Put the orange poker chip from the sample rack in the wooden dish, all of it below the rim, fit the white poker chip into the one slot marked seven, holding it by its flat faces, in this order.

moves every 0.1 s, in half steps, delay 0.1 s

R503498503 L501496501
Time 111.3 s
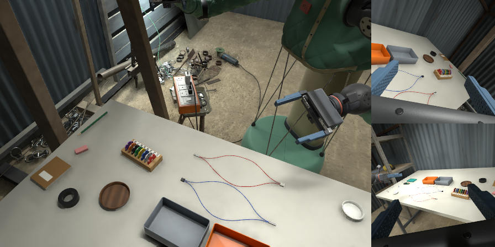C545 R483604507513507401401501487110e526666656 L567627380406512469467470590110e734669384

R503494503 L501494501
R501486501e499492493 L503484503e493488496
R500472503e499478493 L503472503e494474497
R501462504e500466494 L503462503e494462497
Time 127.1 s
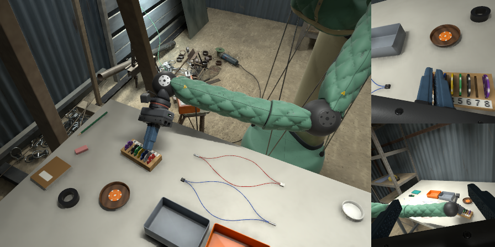C545 R483559507513507401401501487110e527621656 L470666387475557421424539552005e607646405

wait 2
L503500500
L500502500499500499500
L499506501497500497500
L499506501497500497500
L500508503
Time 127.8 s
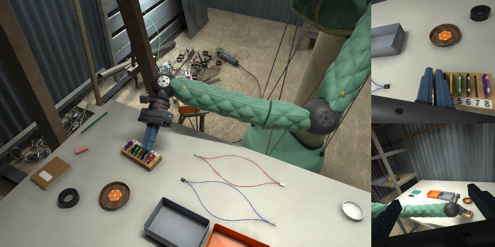C545 R483559507513507401401501487110e527621656 L469667387476556421425541552005e606646406

L501508501
L501508501
L500504500
L501504499503500503500
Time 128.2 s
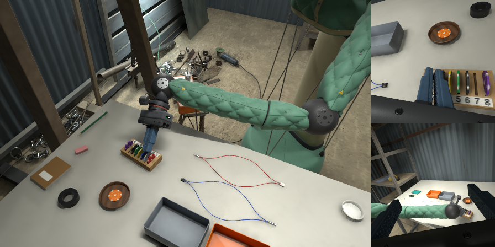C545 R483559507513507401401501487110e527621656 L469669387476556420425541551005e606646407

L503502500510500513500
L503500500516500523500
L503498500518500527500
L503498497518500527500
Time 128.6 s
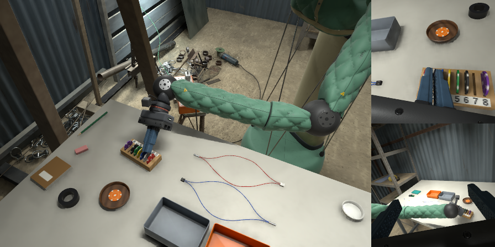C545 R483559507513507401401501487110e527621656 L469670387470559425421529554005e611649406

L503498497516500523500
L504500499512502519500
L503502500508502514500
L507506502508500512500
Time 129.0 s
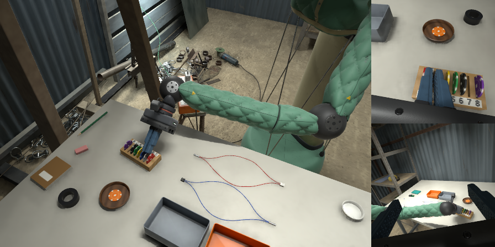C545 R483559507513507401401501487110e527621656 L469670387461561431418512556005e615651406

L507506502508500512500
L507506502507500510500
L506508503504500507500
L506508503
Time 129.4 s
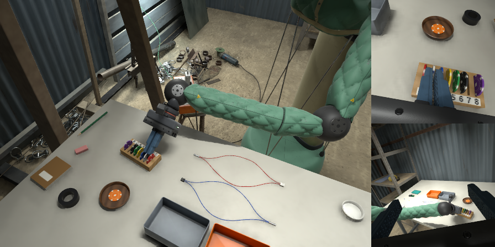C545 R483559507513507401401501487110e527621656 L470672388456562435418501557005e619654406

L504504502501500501500
hold
L503496500
L503496500500500500495
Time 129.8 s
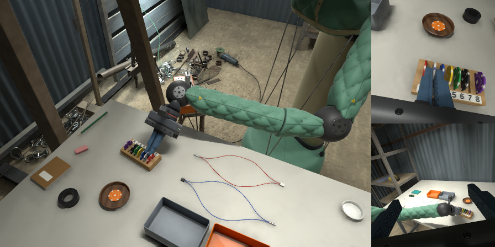C545 R483559507513507401401501487110e527621656 L470674388455562435418500557005e620654407

hold
hold
hold
hold
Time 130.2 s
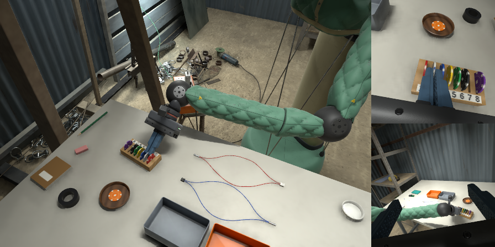C545 R483559507513507401401501487110e527621656 L470673388455562435418500557003e620654407

hold
L503484500
L503468500e486496505
L503454497
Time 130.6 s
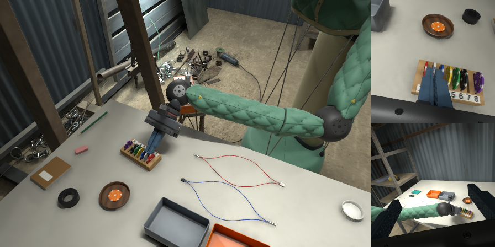C545 R483559507513507401401501487110e527621656 L470671388455562435418500557003e619654406

L500446500
L484446510
L465454525
L445472538
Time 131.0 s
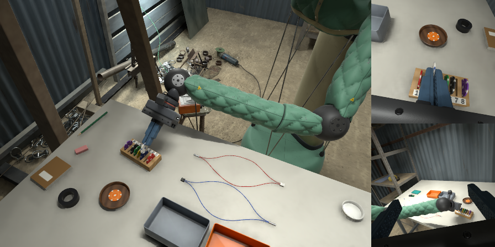C545 R483559507513507401401501487110e527621656 L466661391455562435418500557003e614651407

L438492542
L451518536
L473536521
L493536507
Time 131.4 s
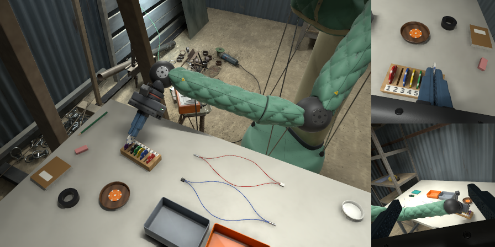C545 R483559507513507401401501487110e527621656 L456664398456562435418500557003e604650413

L501528501
L503514500
hold
hold
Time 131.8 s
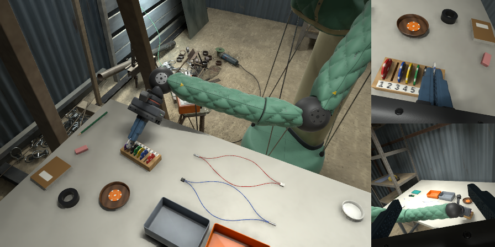C545 R483559507513507401401501487110e527621656 L455668398455562435418500557003e605651414

hold
hold
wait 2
L504496496
hold
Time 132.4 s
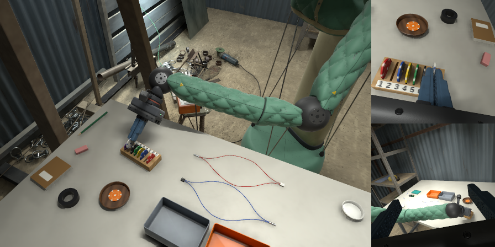C545 R483559507513507401401501487110e527621656 L455668398455562435418500557003e605651414

hold
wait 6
L501498501
hold
hold
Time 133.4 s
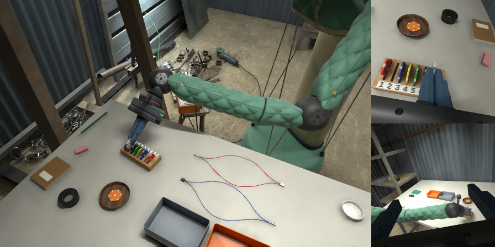C545 R483559507513507401401501487110e527621656 L455668398455562435418500557003e605651414

L503496500
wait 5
L503500500
L501502499
L501506499
L501506499
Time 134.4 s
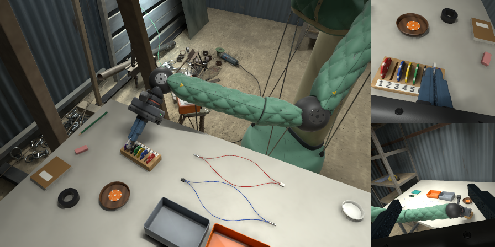C545 R483559507513507401401501487110e527621656 L455669398455562435418500557003e605651415

L503504500
L503502500
hold
L504498499
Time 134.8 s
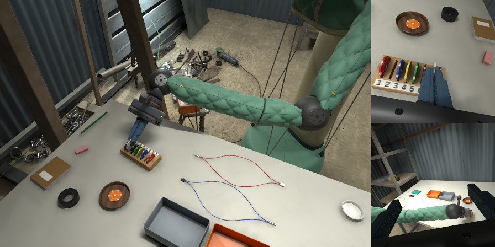C545 R483559507513507401401501487110e527621656 L455670398455562435418500557003e605651415

L506500497
hold
L504498496
L504500499
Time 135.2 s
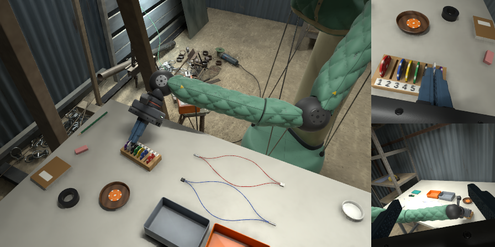C545 R483559507513507401401501487110e527621656 L456670398455562435418500557003e605651415

L503502500
L501506501
L501506499
L501506499
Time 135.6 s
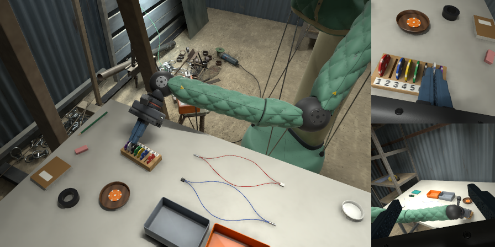C545 R483559507513507401401501487110e527621656 L456671398455562435418500557003e605651415

L503506500
L503506500
hold
hold
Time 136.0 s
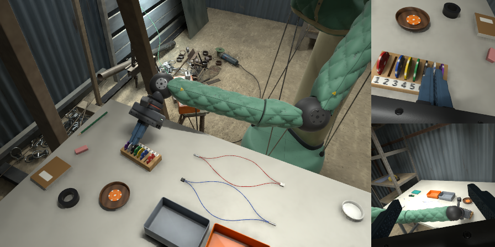C545 R483559507513507401401501487110e527621656 L456673398455562435418500557003e605652415

L501498499501500501510
L501498499500500500505
hold
L503498500
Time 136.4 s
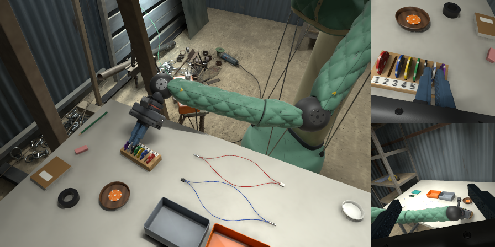C545 R483559507513507401401501487110e527621656 L456674398455562435418500557005e605652415

hold
hold
hold
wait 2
L503484497e490498510
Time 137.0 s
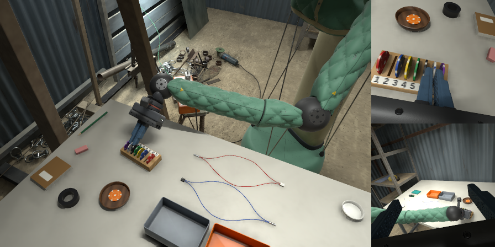C545 R483559507513507401401501487110e527621656 L456674398455562435418500557005e605652415

L503468497
L503454500
L504444502501500501540
L508432509501500501540
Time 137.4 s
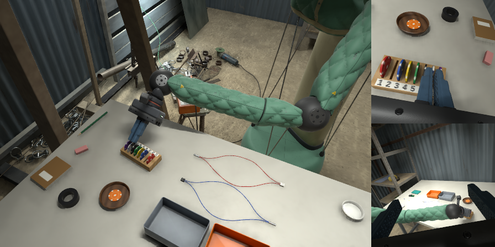C545 R483559507513507401401501487110e527621656 L456667398455562435418500557005e605651414

L517420517500500500540
L522416526500500500540
L523422530500500500533
L521436527
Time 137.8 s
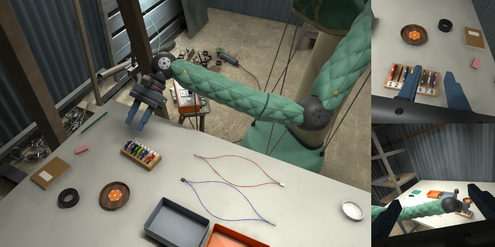C545 R483559507513507401401501487110e527621656 L459651403455562436418499557056e604648412

L517456517
L511476509
hold
hold
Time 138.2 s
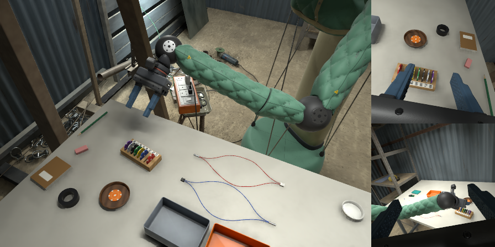C545 R483559507513507401401501487110e527621656 L461643406455562436418500557060e604648412

hold
hold
hold
hold
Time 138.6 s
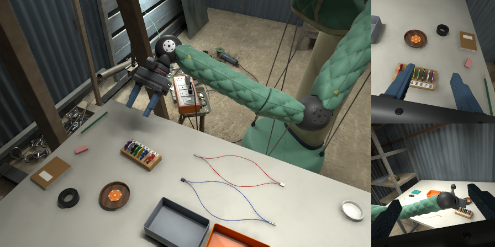C545 R483559507513507401401501487110e527621656 L461644406455562436418500557060e603648412

hold
hold
hold
hold
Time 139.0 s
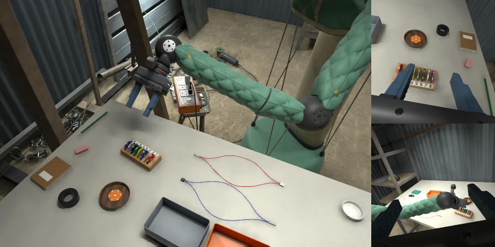C545 R483559507513507401401501487110e527621656 L461644406455562436418500557060e603648412

done
